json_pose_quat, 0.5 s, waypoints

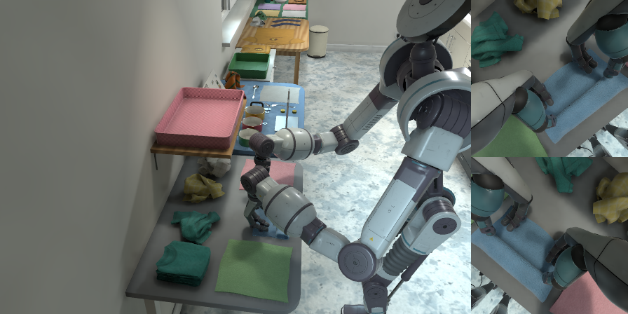R 515 -65 781, -64 -1 -77, 76 18 -63, 25, tips 21 36 153, 30 81 154, 6 81 154. L 513 97 780, -64 0 -77, -76 16 63, 24, tips 22 -36 153, 30 -80 155, 6 -80 154. Base. Camera 456 1285 1892, 13 -82 -56, -99 -15 -1
{"right": {"position": [0.515, -0.065, 0.781], "rotation": [0.256, -0.602, -0.724, 0.221], "gripper": 0.025, "thumb": [0.021, 0.036, 0.153], "index": [0.030, 0.081, 0.154], "middle": [0.006, 0.081, 0.154]}, "left": {"position": [0.513, 0.097, 0.780], "rotation": [0.259, 0.609, -0.716, -0.221], "gripper": 0.024, "thumb": [0.022, -0.036, 0.153], "index": [0.030, -0.080, 0.155], "middle": [0.006, -0.080, 0.154]}, "base": [0.000, 0.000, 0.000]}

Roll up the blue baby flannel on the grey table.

{"right": {"position": [0.531, -0.065, 0.807], "rotation": [0.155, -0.626, -0.753, 0.134], "thumb": [0.021, 0.034, 0.153], "index": [0.030, 0.082, 0.154], "middle": [0.006, 0.082, 0.154]}, "left": {"position": [0.529, 0.097, 0.806], "rotation": [0.154, 0.635, -0.745, -0.135], "thumb": [0.021, -0.035, 0.153], "index": [0.030, -0.081, 0.155], "middle": [0.006, -0.081, 0.154]}}
